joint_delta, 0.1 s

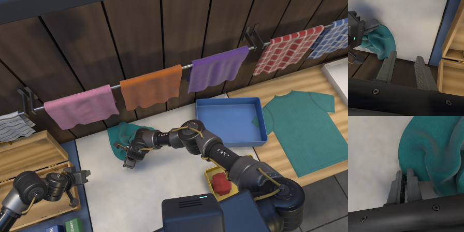R joints 57 -7 -104 52 -40 -19 85, 513 90 17, 20 29 -94, 83 -56 0, 6. L joints 49 55 -62 120 -68 -30 -56, 466 268 211, 32 -27 -91, 29 94 -18, 33. Torso joints 881. Camera 111 17 1284, 38 -17 -91, -39 -92 0

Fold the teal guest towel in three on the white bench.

R498498499489500512492494 L500500500498500501499500
